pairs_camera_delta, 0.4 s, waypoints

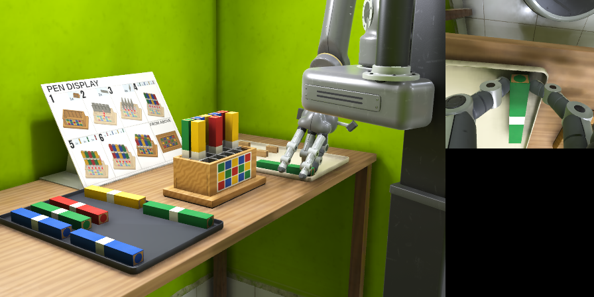R 243 49 1468, -14 95 27, -54 16 -83, 25, tips 0 -25 176, 30 122 159, 0 23 178, -30 122 159. Base. Camera 433, 0 -97 -24

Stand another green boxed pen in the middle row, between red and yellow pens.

position x=-20 y=-81 z=-5 rotation rx=+0.1 ry=-0.1 rz=+0.0 grip=-15 thumb thumb_x=+0 thumb_y=+5 thumb_z=-2 index index_x=+0 index_y=-13 index_z=+10 middle middle_x=+0 middle_y=-7 middle_z=-2 ring ring_x=+0 ring_y=-13 ring_z=+9 | base forward=+0 left=+0 turn_left=-0.1
